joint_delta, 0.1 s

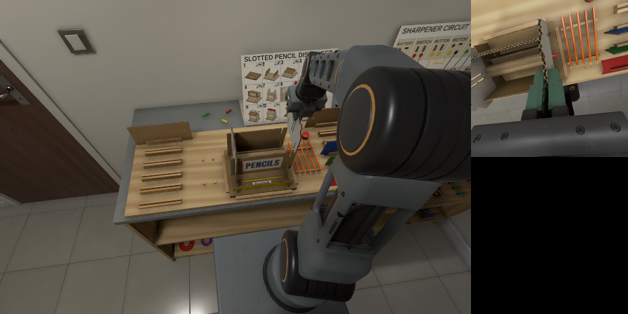R joints 15 6 115 3 44 -12, 472 -102 285, 26 -3 -96, -8 -100 1, 4. Torso joints 586. Base. Head -8 55. Camera 11 157 752, 57 -8 -82, -14 -99 0

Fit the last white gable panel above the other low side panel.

R491493518515491460496 B500500500 E500500
